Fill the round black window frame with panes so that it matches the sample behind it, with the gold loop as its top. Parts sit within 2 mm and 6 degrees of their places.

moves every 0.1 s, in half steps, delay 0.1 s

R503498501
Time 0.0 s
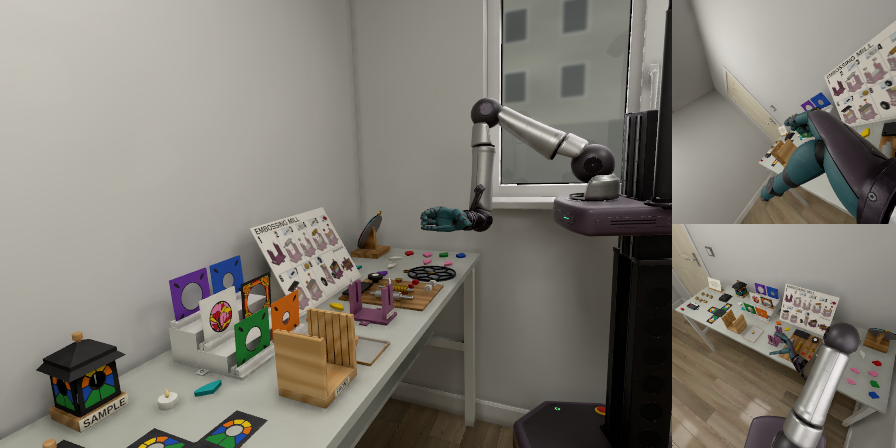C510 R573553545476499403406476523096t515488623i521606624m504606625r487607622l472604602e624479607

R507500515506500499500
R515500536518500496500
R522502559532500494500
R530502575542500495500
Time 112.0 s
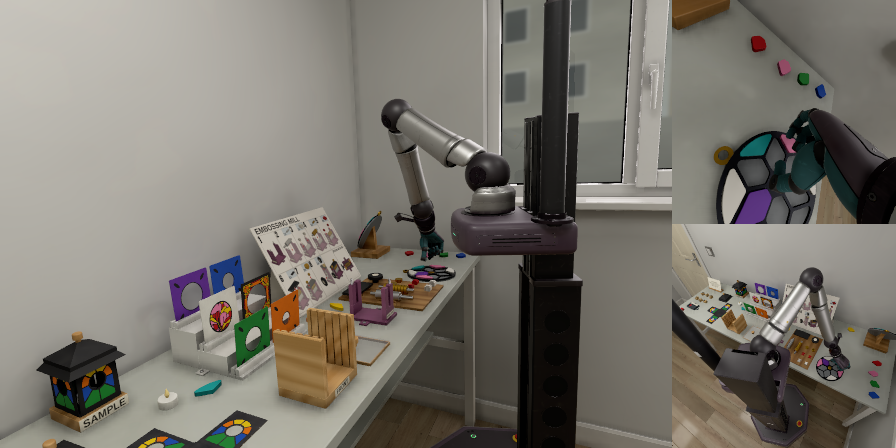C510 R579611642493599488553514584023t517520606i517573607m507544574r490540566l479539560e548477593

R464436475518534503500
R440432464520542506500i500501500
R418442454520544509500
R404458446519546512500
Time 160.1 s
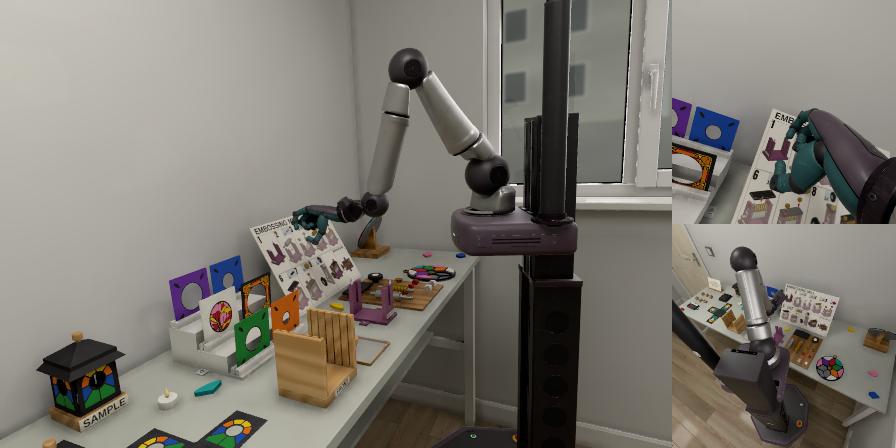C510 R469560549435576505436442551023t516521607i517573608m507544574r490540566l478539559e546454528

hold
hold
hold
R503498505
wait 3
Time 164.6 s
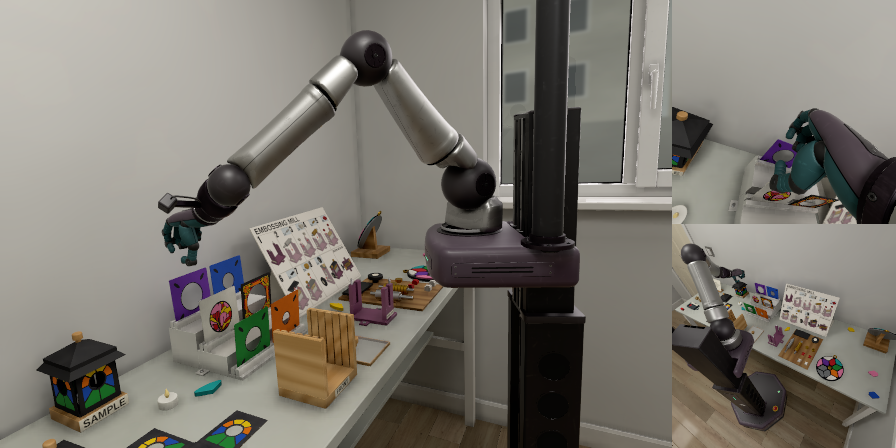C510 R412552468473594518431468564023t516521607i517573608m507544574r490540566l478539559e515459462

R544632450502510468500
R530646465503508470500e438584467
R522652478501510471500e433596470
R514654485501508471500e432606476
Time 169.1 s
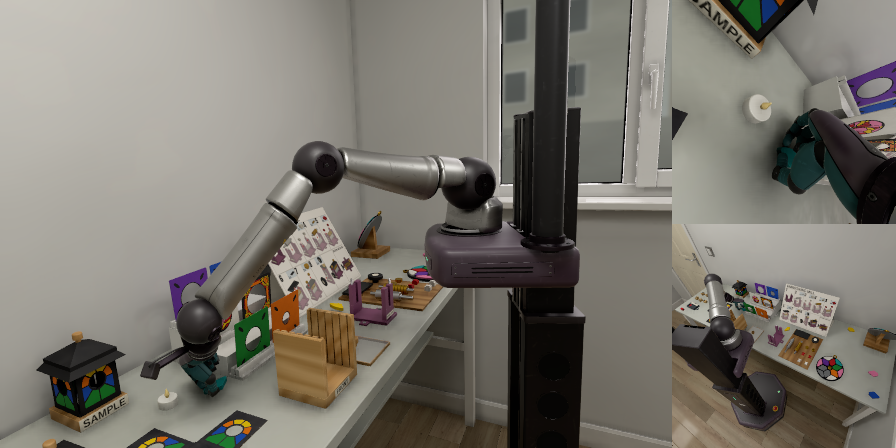C510 R423620455522595521431500573004t518531605i519558607m507544567r490540560l479540554e489508455

Rr500501500
Rt500498501i500504501m500500502r500501501l501500502
Rt499492501i498511501m499501504r500499503l500500502
Rt499489501i498515501m499500506r500497504l500499505
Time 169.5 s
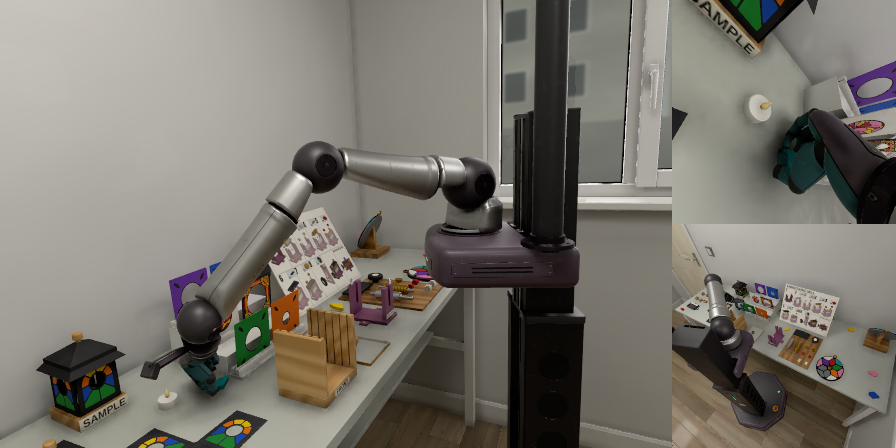C510 R423620455522595521431500573003t518532606i519557607m507544566r490541559l479541554e489508455

Ri498512500m500500506r500498504
Rt500495500m500499505l500498503
Rl500500502
Rm500500501r500501501l500500501
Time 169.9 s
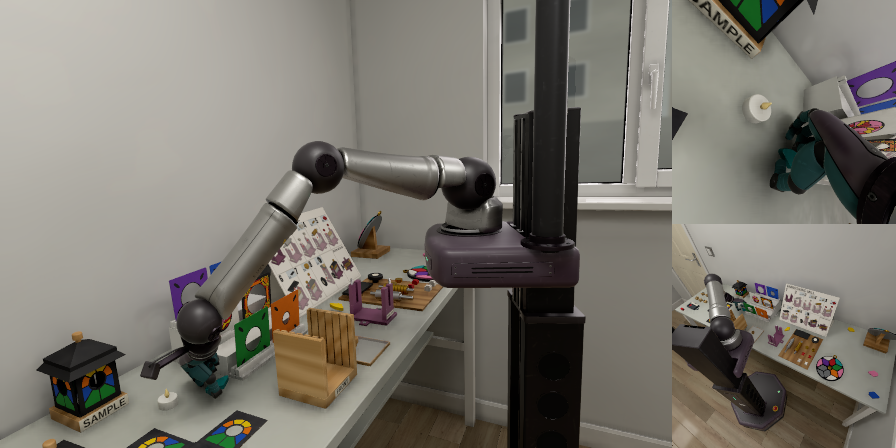C510 R423620455522595521431500573021t517522607i517572608m506544573r490539564l479539558e489508455

R503496501
R503486501r500501501
R503474501
R503460501
R502452503e508466498
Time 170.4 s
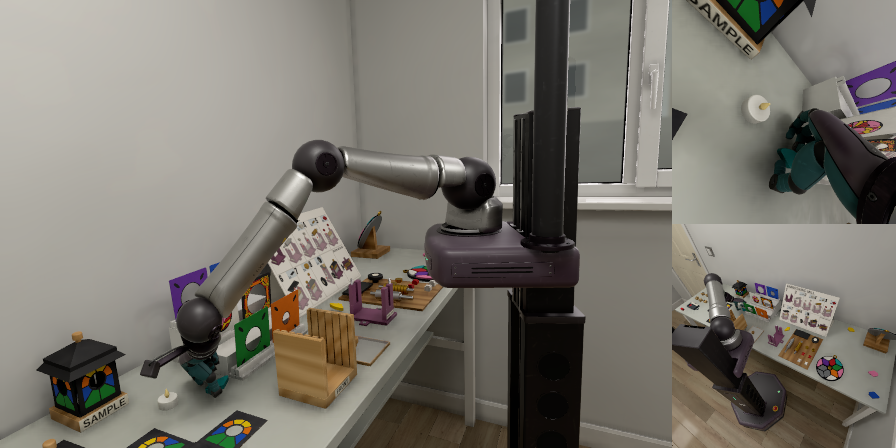C510 R423619455522595521431500573022t517521606i517573608m506544574r490540566l478539559e489507455

R502460503e508472498
hold
R503488501
hold
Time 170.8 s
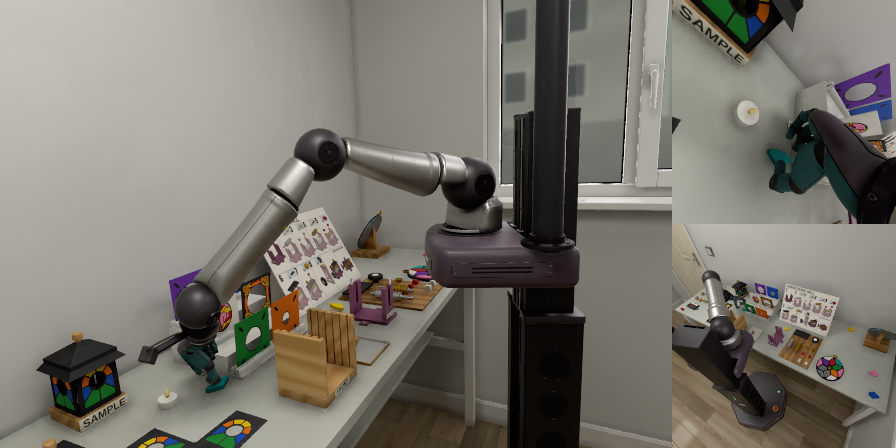C510 R423613455522595521431500573022t517521606i517573608m506544574r490540566l478539559e490502455

hold
hold
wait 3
R503488501502490496500
R503478501506480494500
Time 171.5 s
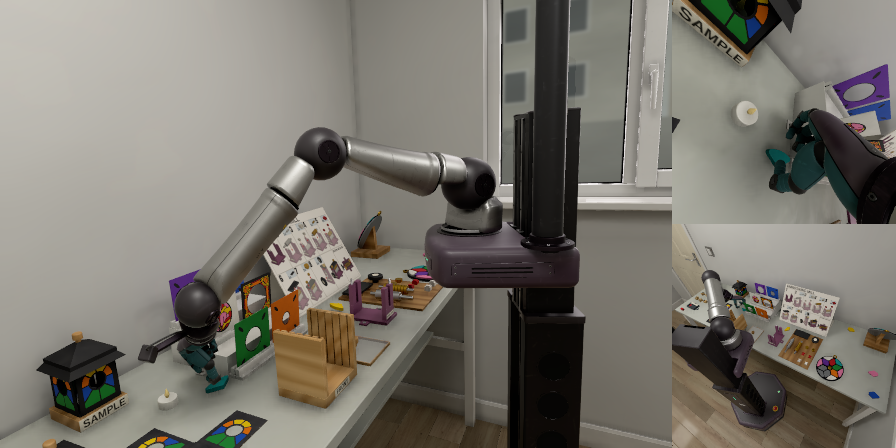C510 R423612455522595521431500573022t517521606i517573608m506544574r490540566l478539559e490501455

R508472502508470493500
R515474505509466492500
R521488508511464491500
R521502511512464493500
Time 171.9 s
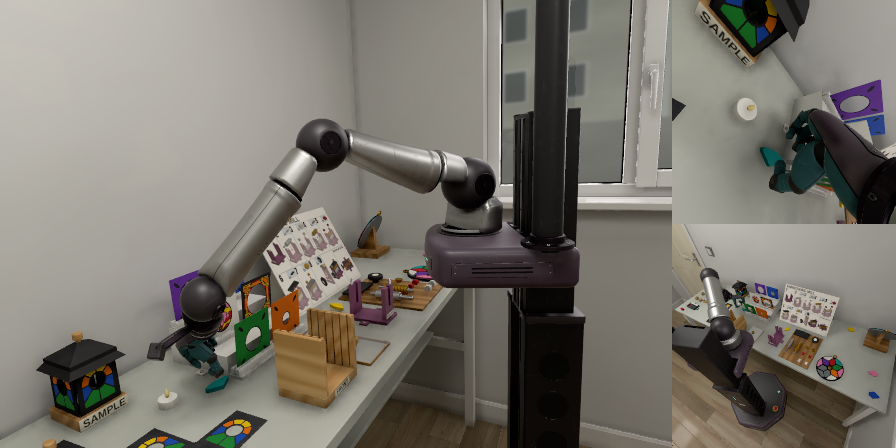C510 R424609455522593528422500562022t517521606i517573608m506544574r490540566l478539559e492498455

R517518509512464493500
R512526504510466494500
R507524500507476496500
R504514500503486498500
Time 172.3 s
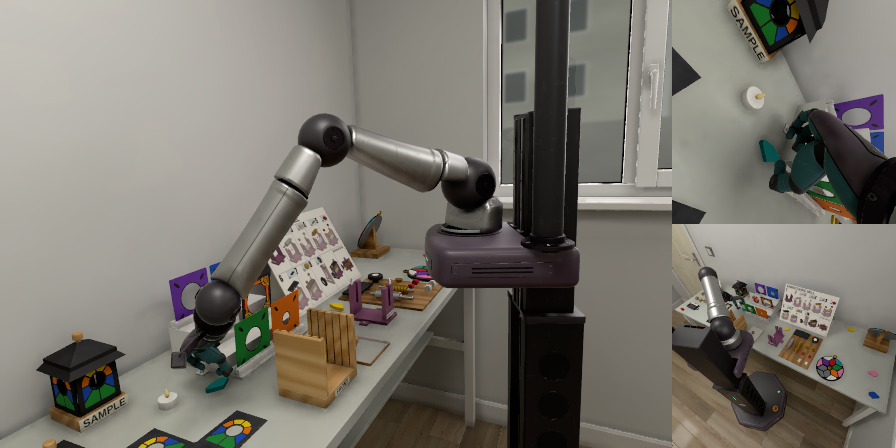C510 R426611457520590538411500546022t517521606i517573608m506544574r490540566l478539559e493495454

hold
hold
hold
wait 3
R496470474
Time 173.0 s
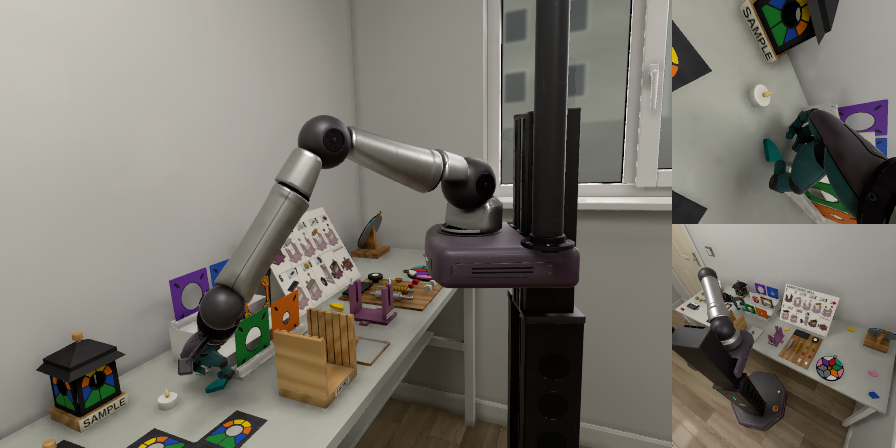C510 R426613457519590540410500543022t517521606i517573608m506544574r490540566l478539559e493496453

R492440444
R485414418e519476477
R487408412
R491430435
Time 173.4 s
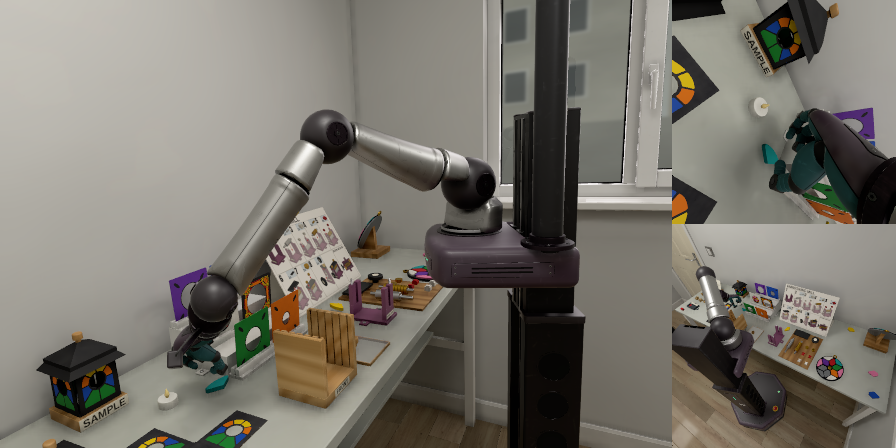C510 R424604449519590540410500543022t517521606i517573608m506544574r490540566l478539559e494494452

R495456461
hold
hold
hold
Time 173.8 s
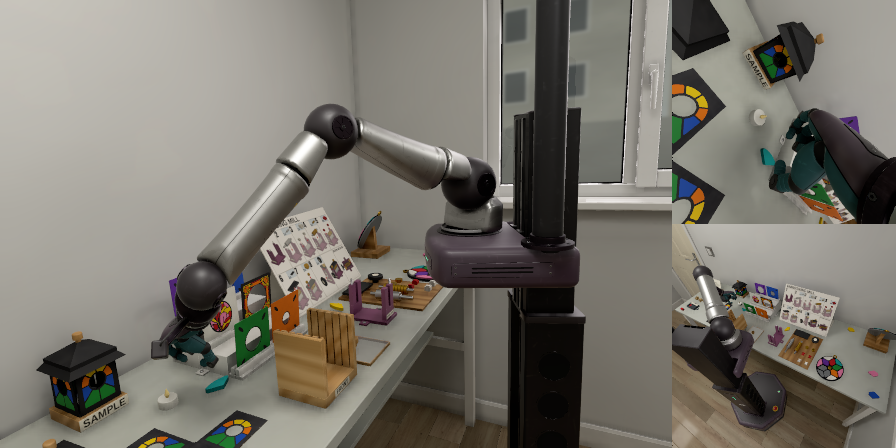C510 R423598442519590540410500543022t517521606i517573608m506544574r490540566l478539559e496492450

R503498501
Ri500501500
Rt513507503i500507503m500500505r500500502
Rt537525501i501528509m498511532r499500517l500499506
Rt548545490i505553501m497554551r495527548l497508530
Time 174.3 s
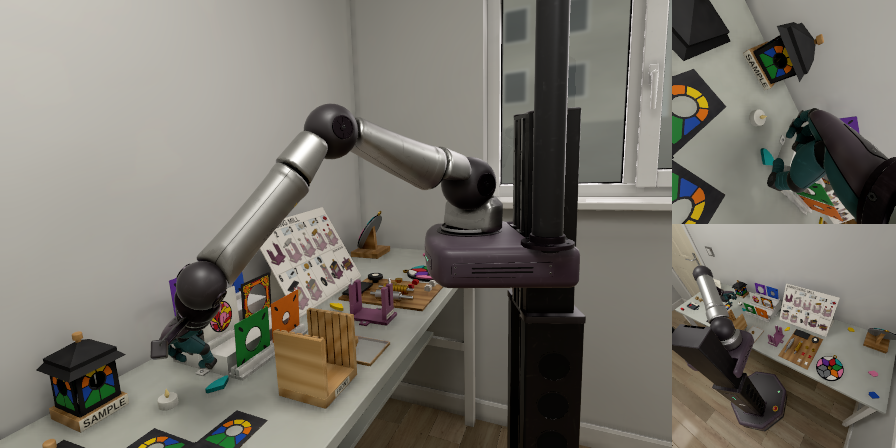C510 R423597442519590540410500543021t525524609i516578610m506543578r490540567l478539560e496492450

Rt536558475i507554490m498597528r493579545l487543544
Rt507559466i509538482m500596492r493597514l479573525
Rt490540474i506514490r497575483l483568498
Rt491518485i503506494m501511492r500524488l493536487
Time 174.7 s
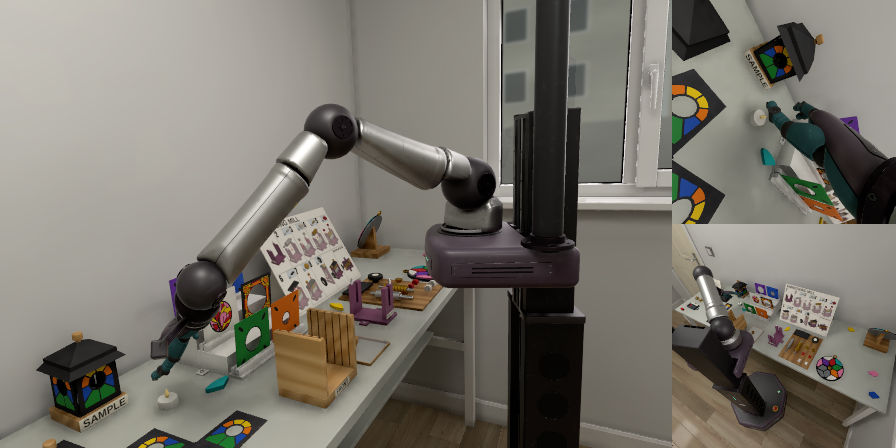C510 R423598442519590540410500543037t572583586i523636604m503634618r483611619l465579606e496492450

Rt493503500i502499502m500490508r500503497l500510493
Rt494492511i502488511m500447522r502472516l501498502
Rt487485518i503480516m501405496r505423507l508459512
Rt479481517i502479514m501409454r507405467l516426490
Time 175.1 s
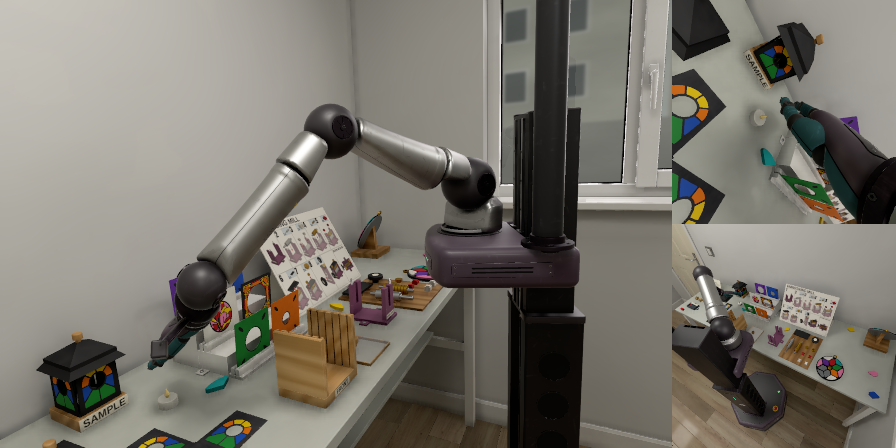C510 R423597442519590540410500543019t559599578i527637604m504631619r483631609l459615593e496492450

Rt479485510i501486508m500448442r505434441l516432461
Rt485494503i500491505r502478452l515468455
Rt494497500i500493504l505495472
Rt499497501m500500494r500501494l501500492
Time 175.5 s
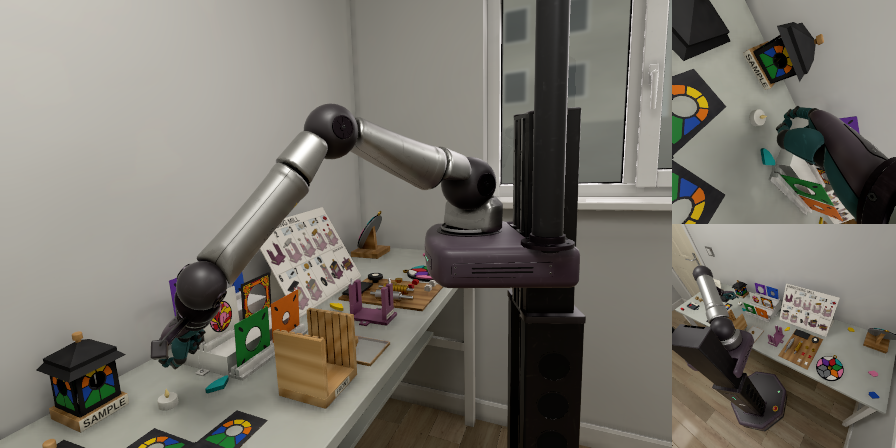C510 R423597442519590540410500543000t534581594i529614619m505539569r490537563l478537562e496492450

Rm500501495r500501496l500501495
Rt500498500
Rt499499500l500500498
hold
hold
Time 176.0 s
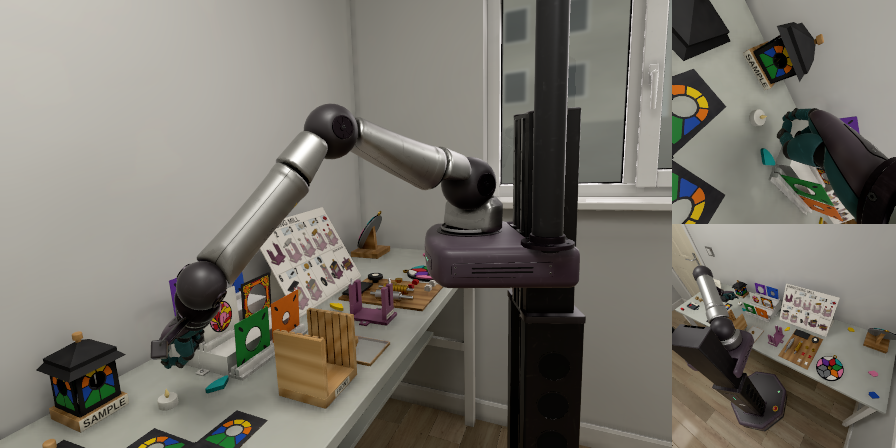C510 R423597442519590540410500543000t533578595i529610622m505540564r490537559l478537555e496492450

R507502503496510505500
R513508506492520507500
R519512507488532512500
R521514508487538513500
R521514508486542515500
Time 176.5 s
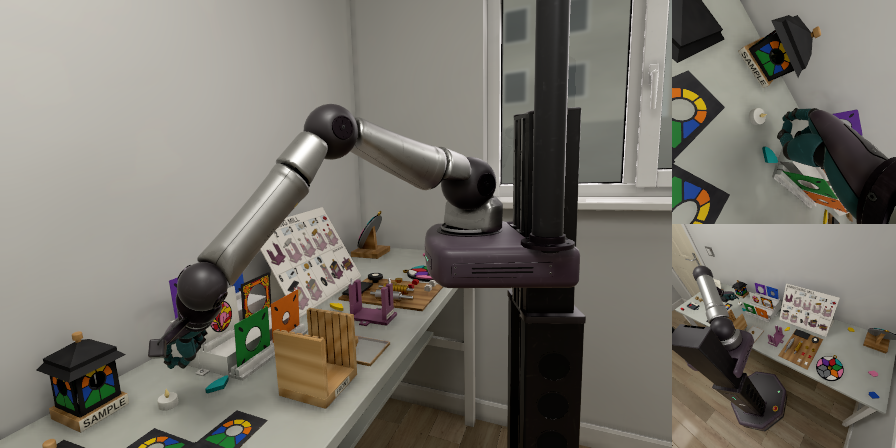C510 R424599442519592535413499550000t533578595i529610622m505540564r490537559l478537555e496492450

R521514508484544517500
R521514508485544518500
R521514508486544520500
R521514508489544521500e503506489
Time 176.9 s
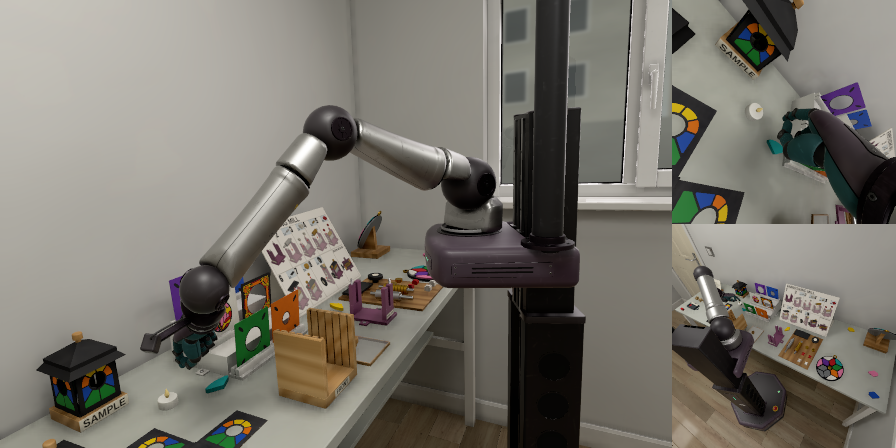C510 R427601443518595524427497568000t533578595i529610622m505540564r490537559l478537555e496492450

R523514507489544521500e503506486
R523514507491544520500e505506485
R523514507492544521500
R523514507495544522500
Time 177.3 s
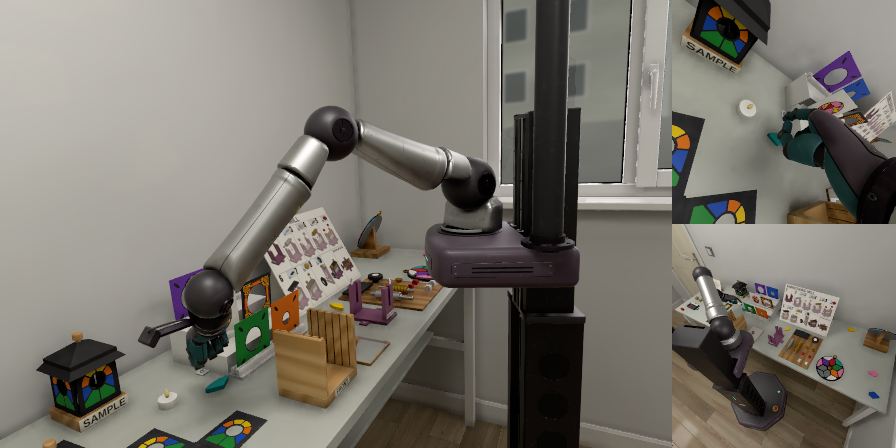C510 R430604443512598514445494583000t533578595i529610622m505540564r490537559l478537555e496493449

R522516505495542522500
R521518504496540521500
R518518506498536520500
R512514504499526514500
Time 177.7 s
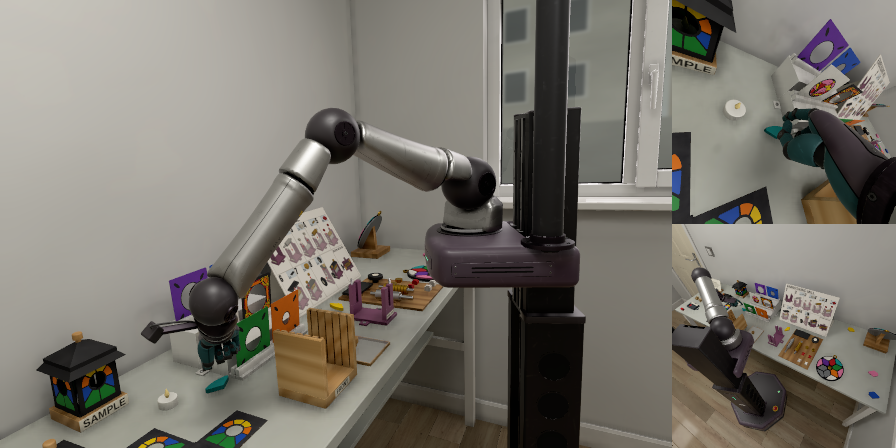C510 R433606444503599510466492594000t533578595i529610622m505540564r490537559l478537555e497494446

hold
hold
R503498501498502501500
hold
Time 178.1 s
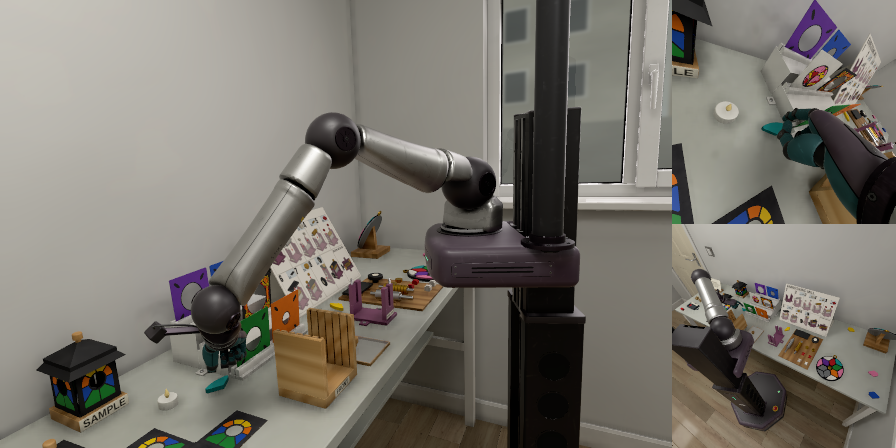C510 R434608444498600509477491597000t533578595i529610622m505540564r490537559l478537555e497496445

hold
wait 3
R503500501
R503506501
R503510501
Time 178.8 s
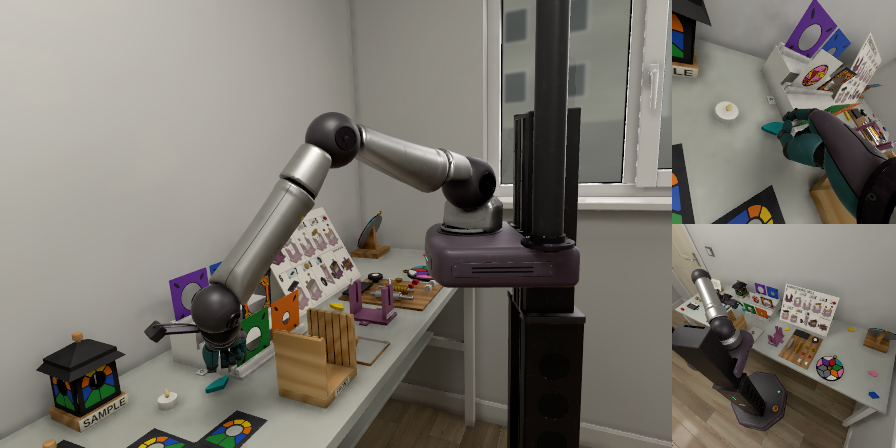C510 R434608444498600509477491597000t533578595i529610622m505540564r490537559l478537555e497496445

R503514501
R503514501
R504514502
R504514502
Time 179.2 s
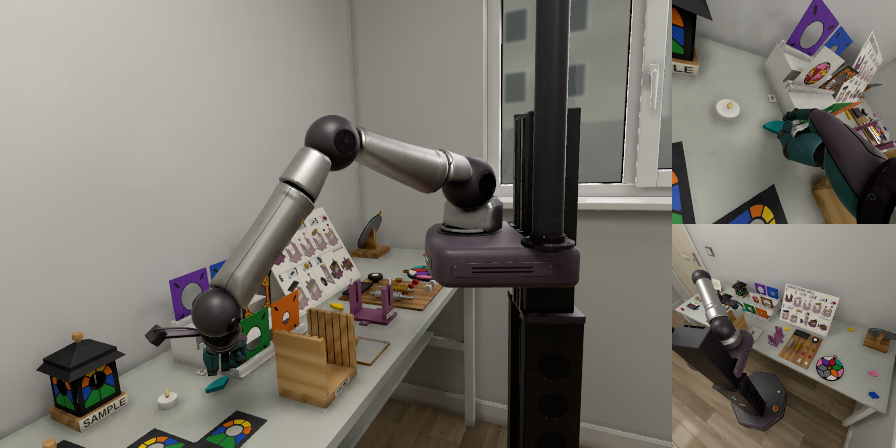C510 R434610444498600509477491597000t533578595i529610622m505540564r490537559l478537555e496497445

R503514501
R501514502
R501514502
R503514501
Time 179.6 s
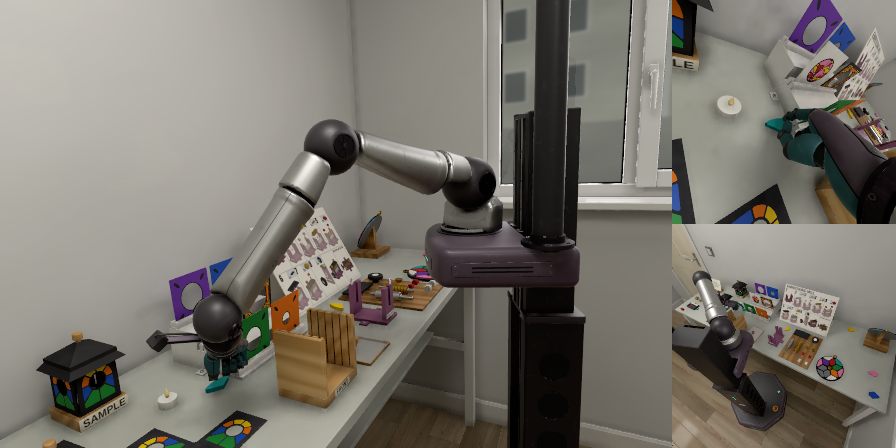C510 R434613444498600509477491597000t533578595i529610622m505540564r490537559l478537555e496499445

R504514502
R503512501
R501510502
R501506502
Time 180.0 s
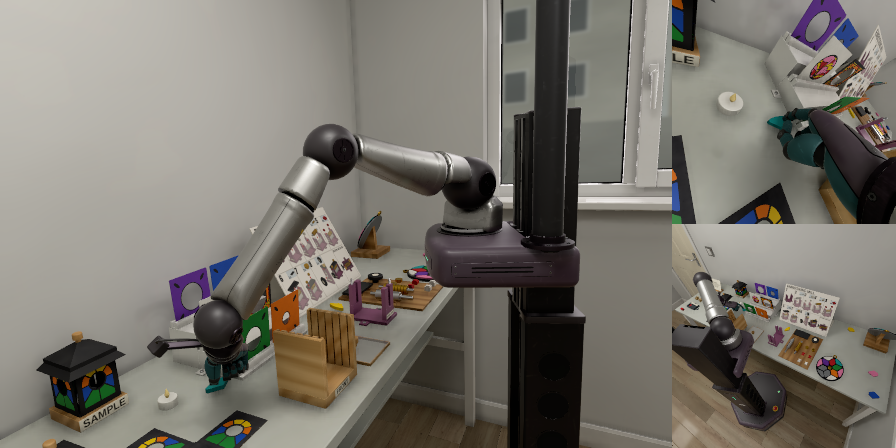C510 R434615444498600509477491597000t533578595i529610622m505540564r490537559l478537555e495501445

R501506502
hold
R503504501
R503504501
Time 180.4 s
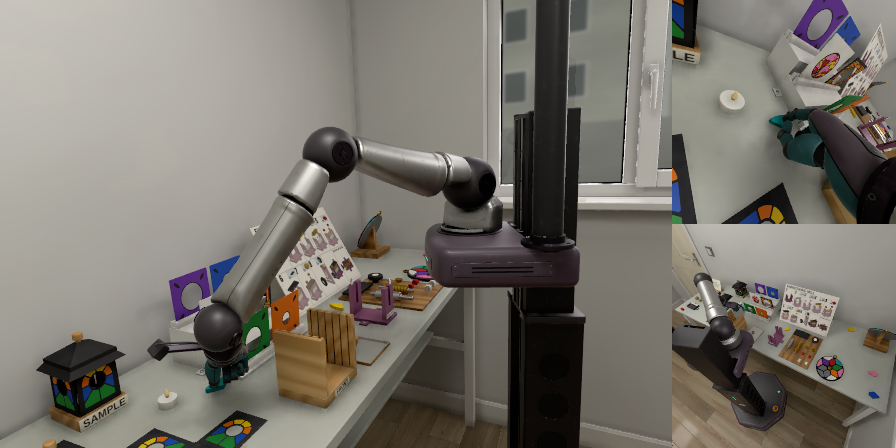C510 R434616444498600509477491597000t533578595i529610622m505540564r490537559l478537555e495502445

R504506502
R504506502
R504506502
R501506502
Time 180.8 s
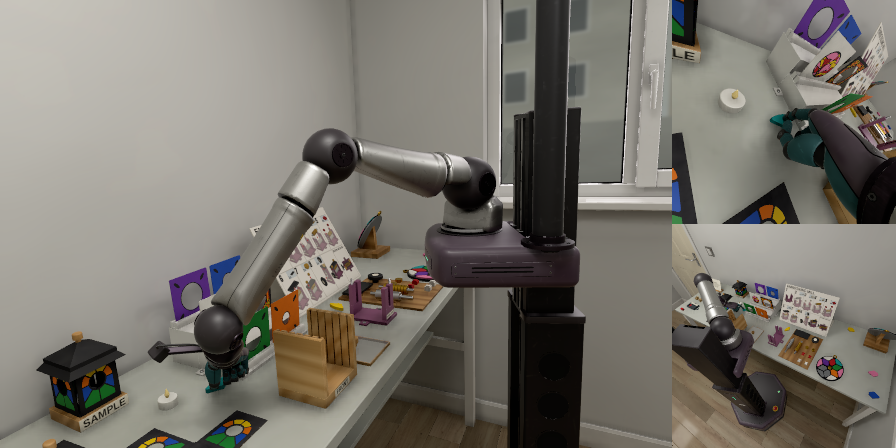C510 R434617444498600509477491597000t533578595i529611621m505540564r490537559l478537555e495503444

R501498502i499500500
hold
R504496502
Ri500498500
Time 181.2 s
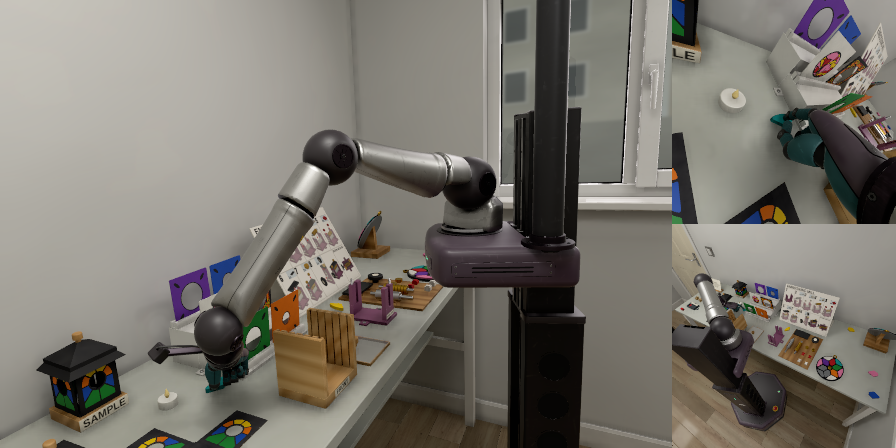C510 R434617444498600509477490597000t533578595i529612621m505540564r490537559l478537555e495503444

hold
Ri500497500
Ri500498501
Ri500497501
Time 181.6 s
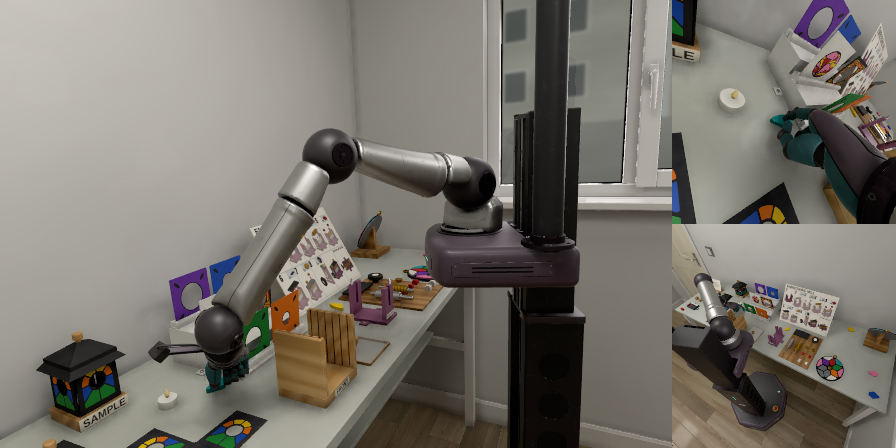C510 R434617444498600509477491597000t533578595i529610621m505540564r490537559l478537555e495503444

Ri500499501
R503500498i500498501
R508502486498500501500
R513504471i500499500
R519504451
R525502436
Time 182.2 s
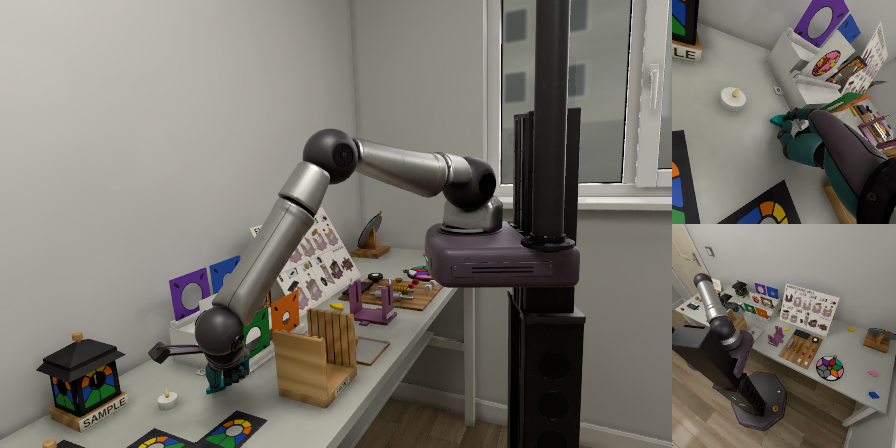C510 R435617443498600509477491597000t533578595i529610621m505540564r490537559l478537555e495503444

R528502427i499497501
R529500424i499497502
R530500421i499497502
R528500427i499496502
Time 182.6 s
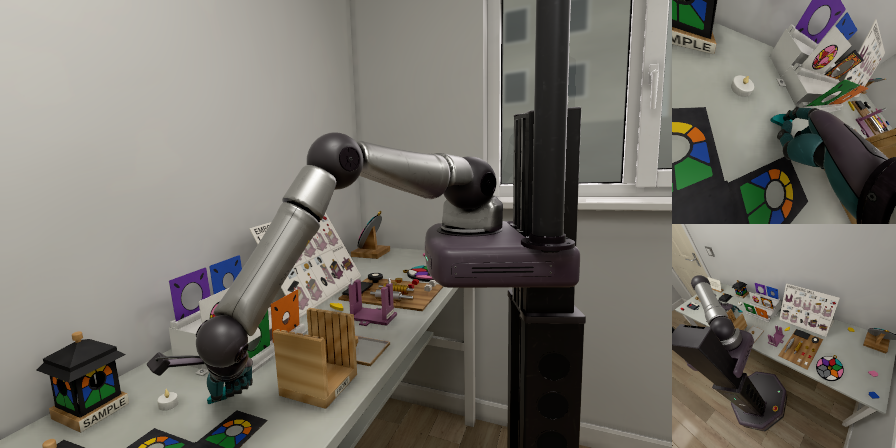C510 R438618433497600509477491597000t533578595i529612620m505540564r490537559l478537555e497505439

R526502435i500495502
R519502451
Ri500495502
R508494486e507502489
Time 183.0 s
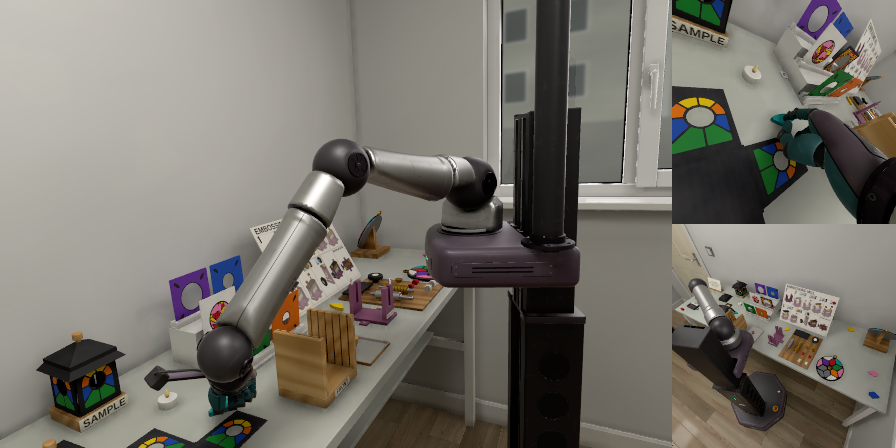C510 R441618423497600509477491597000t533578595i529612621m505540564r490537559l478537555e499508435

R506478494
R503456498i500495502
R502434499i500496501
R501430502i500501499
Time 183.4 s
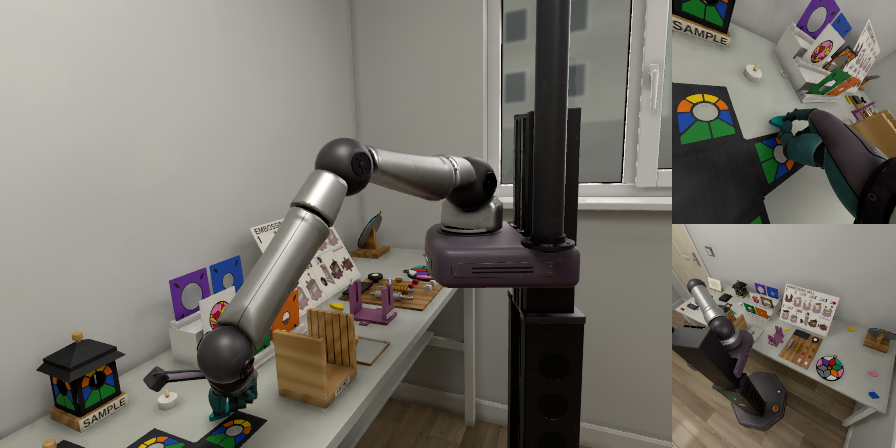C510 R442616420498600509477491597000t533578595i529607623m505540564r490537559l478537555e501507434

R501448502i500503499
hold
Ri500502499
hold
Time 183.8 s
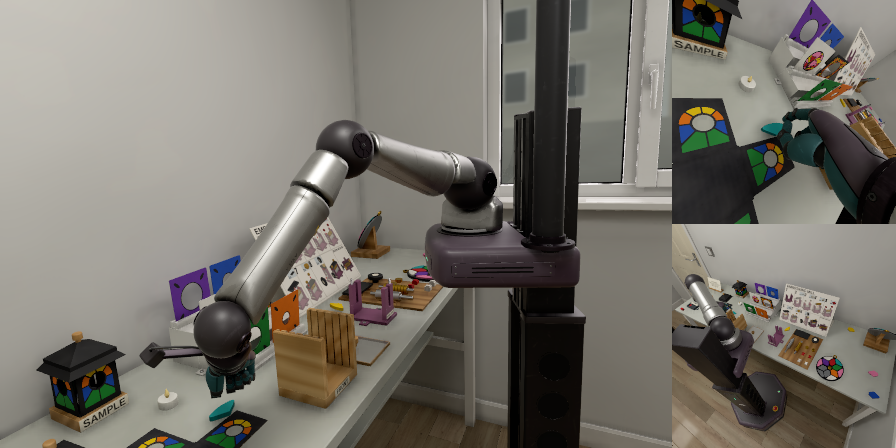C510 R442607420498600508477492597000t533578595i529609622m505540564r490537559l478537555e501500435

hold
Rt500499501
Rt499487514i496499501m501500501
Rt494459529i491498502m501501505r500500501l500501501
Rt489432529i489496503m501501506r500501503l501500501
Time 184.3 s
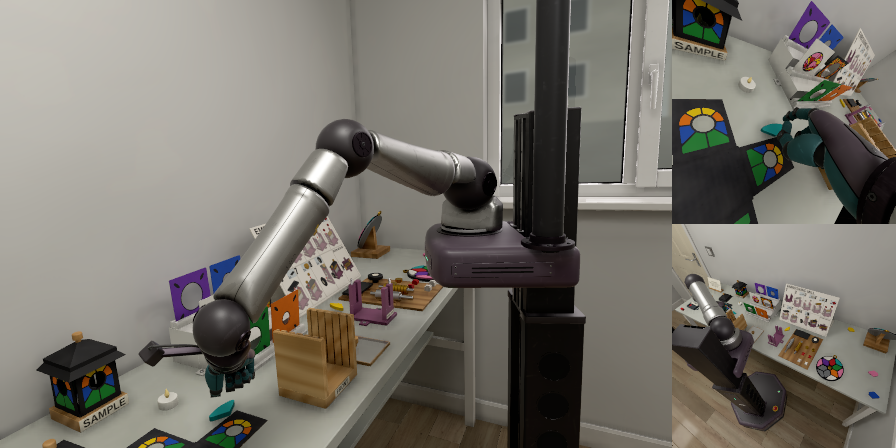C510 R442607420498600508477492597000t533575598i528610621m505540564r490537559l478537555e501500436

Rt487434516i492496502m501502508r500502506l501501504
Rt488448500i495497501m500503506l501501503
Rt492472495m500502504
Rl500501501
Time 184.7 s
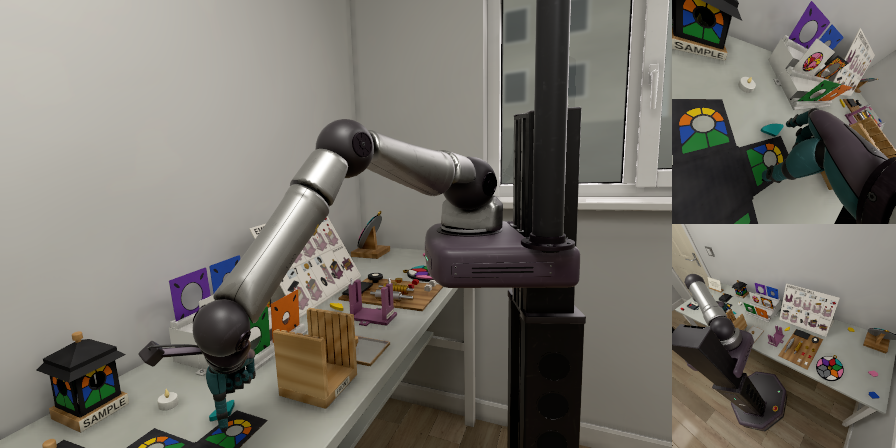C510 R442607420498600508477492597058t519501627i516606624m506542573r490539564l479538558e501500436

Rr500501501
Rl500500501
Rr500501501
Rr500500501
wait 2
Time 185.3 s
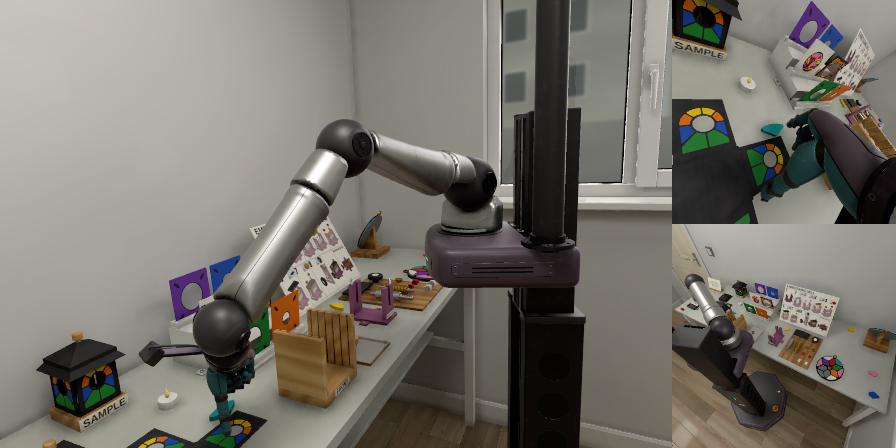C510 R442607420498600508477492597072t515487623i515606624m506543574r490540566l478539559e501500436

R498496513498488497500t500510502i500490502
R492496526499476494500t500512502i500489502
R488496538499464491500t500513501i500487500
R484496543500456488500t500509497i500489493e497464525
R484498543499450487500t500509492i500489488
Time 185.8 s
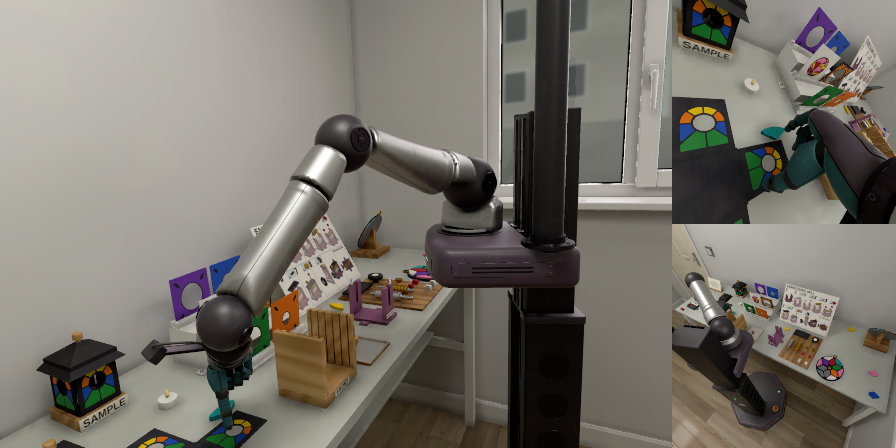C510 R441607423500600508468493595054t515499625i515593626m506543574r490540566l478539559e501497438

R484498543499448487500t500511485i501489484
R485498544502448487500t501510485i501490489
R485500542502448487500t501510491i500497496
R488508538504448488500t500503499i500499499m500500499r500500499
